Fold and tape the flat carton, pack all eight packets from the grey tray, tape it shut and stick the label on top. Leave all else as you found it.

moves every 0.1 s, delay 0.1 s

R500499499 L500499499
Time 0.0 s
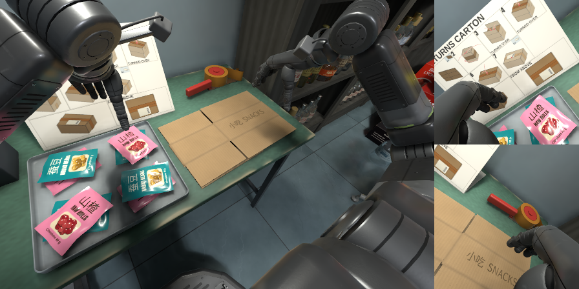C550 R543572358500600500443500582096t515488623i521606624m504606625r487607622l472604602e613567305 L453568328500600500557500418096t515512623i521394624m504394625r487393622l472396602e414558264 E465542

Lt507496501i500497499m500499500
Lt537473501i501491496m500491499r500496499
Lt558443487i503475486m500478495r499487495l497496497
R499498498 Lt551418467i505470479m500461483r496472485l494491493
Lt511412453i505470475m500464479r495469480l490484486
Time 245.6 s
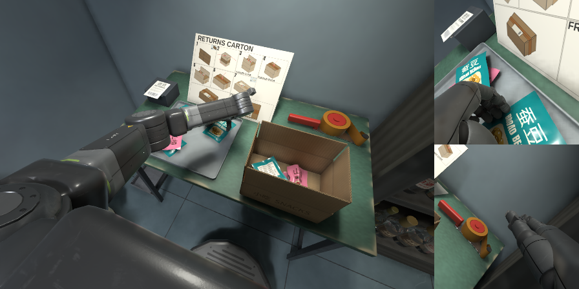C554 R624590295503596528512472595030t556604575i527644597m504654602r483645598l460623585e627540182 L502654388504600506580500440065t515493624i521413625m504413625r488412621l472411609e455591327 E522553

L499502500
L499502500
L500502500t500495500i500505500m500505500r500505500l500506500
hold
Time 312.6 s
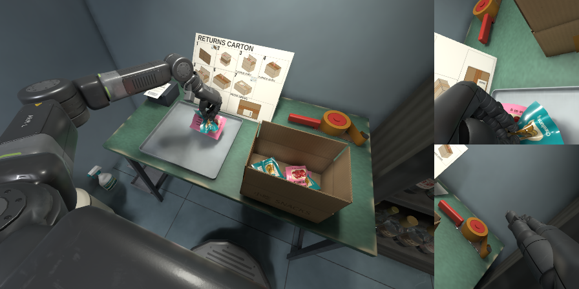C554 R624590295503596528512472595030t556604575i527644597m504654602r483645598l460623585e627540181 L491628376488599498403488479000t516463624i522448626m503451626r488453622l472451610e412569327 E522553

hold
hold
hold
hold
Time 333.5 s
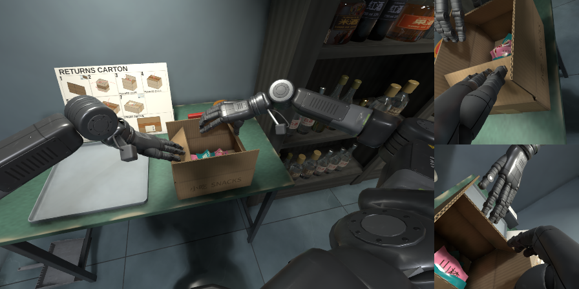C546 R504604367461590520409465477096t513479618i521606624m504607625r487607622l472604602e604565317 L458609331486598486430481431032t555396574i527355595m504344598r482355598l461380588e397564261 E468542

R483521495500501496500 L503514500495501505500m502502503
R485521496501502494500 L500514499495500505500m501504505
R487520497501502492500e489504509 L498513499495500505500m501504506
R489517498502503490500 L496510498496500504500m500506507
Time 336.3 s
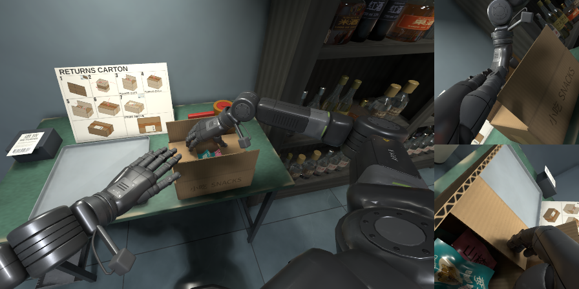C545 R495620366496596527401500486096t515481619i521603624m504607625r487607622l472604602e590571327 L469606314514586549454549426030t555396574i527355595m505347602r482355598l460379588e387594230 E468542

Ri500489503 L531514512520497503500e536548499
Rt501502501i500489503 L531515511520497503500e540549494
L529514512520497503500
Ri500496501 L524515512517498503500
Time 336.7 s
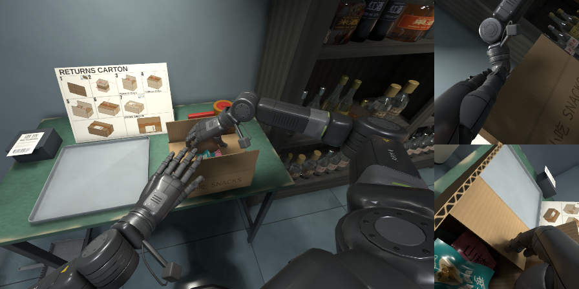C546 R495620366496596527401500486096t514481618i521594627m504607625r487607622l472604602e590571327 L482612319508570571454566440030t555396574i527355595m505347602r482355598l460379588e402613228 E468542

Ri500498500 L517515513513499502500
Ri501500500 L507515515508499501500
Ri500501499 L499515517
L494511520501500500500
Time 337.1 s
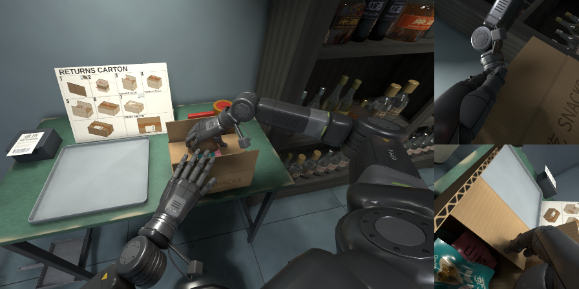C545 R495620366496596527401500486096t514481619i521594627m504607625r487607622l472604602e590571327 L486617325506561579453572448030t555396574i527355595m505347602r482355598l460379588e411620226 E468542

Ri500501500 L492509522
Ri501502500 L492508524i500501501
L492510525e503496514
Ri501501500 L492514526i499503503e505497514
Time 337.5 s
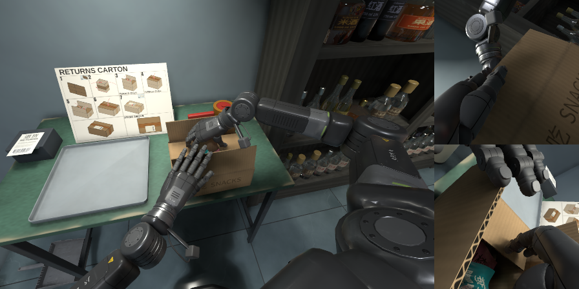C545 R495620366496596527401500485096t514482619i521594627m504607625r487607622l472604602e590571327 L484621334507560580453572449031t555396574i527353592m505347602r482355598l460378587e413620229 E468542

Rt502501501 L492516524i499503504l500499498e506499511
Ri500501500 L494513516i499505505l500499498e505500507
Ri500502499 Li500505506l500499498e502499504
Ri500503499 Li500506507l501499497
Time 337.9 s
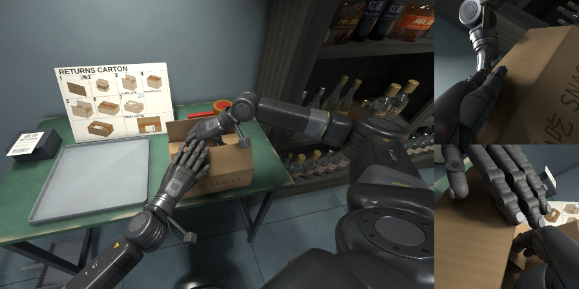C546 R495620366496596527401500485096t514482619i521595627m504607625r487607622l472604602e590571327 L482624341507560580453573450031t555396574i527353592m505347602r482355598l460378586e415620232 E468542

Li500507508
Ri500501500 Ll501499497
R500490502 Li500506507l500499497
R500470504 L497504501497499500500l500498496
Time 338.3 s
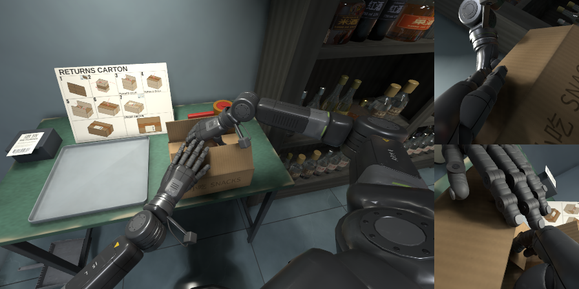C545 R495620366496596527401500485096t515482620i521596626m504607625r487607622l472604602e590571327 L482625342507560580453573450030t555396574i527354593m505347602r482355598l460378586e415620232 E468542

R500453507t501502502 Ll500497495
R499448508t500504503i500503500 L496504500496500500500i500506507l500497494
R496453512t500504502i500508498 L496505500495500500500l499497493
R491462518t499503501i500508498 L496506501493500499500i499507508l499497494
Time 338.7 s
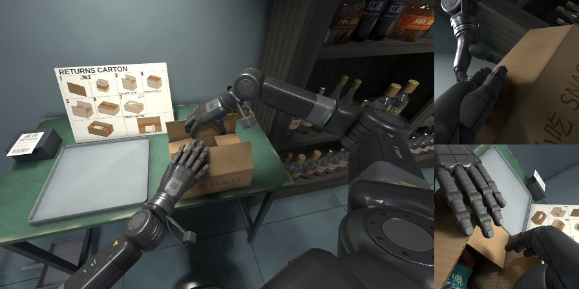C545 R495601370496596527401500485096t516486622i521601626m504607625r487607622l472604602e588567330 L481625342508562578454571448031t555396574i528354593m505347602r482355598l460375583e413618233 E468542

R485473527 L497507501492499499500l499499497
R480484536e465496518 L497508500490499499500i499508509l500501502
R478493536e465497516 L497510498490499499500i498508509m500501501
R480500529 L498513494492499499500i499508510l500502503
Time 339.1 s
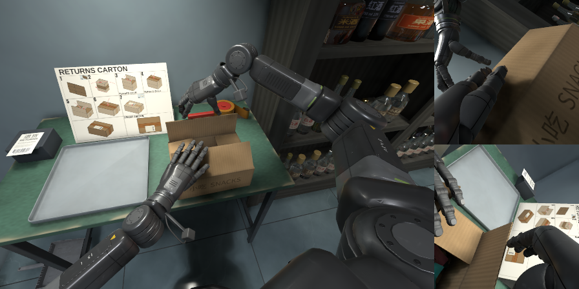C546 R488593383496596526401500485096t515488623i521605624m504607625r487607622l472604602e575565336 L481627341510569571455567441031t555396574i527354593m505347601r482355598l460375582e410614237 E468542

R484506518 L500516490i499508510m500501502l500502503
R490512508 L502518488498499501500i499509511
R495518500501500500500 L502519488i499509510m501502503
R498523496 L502521489i500510509
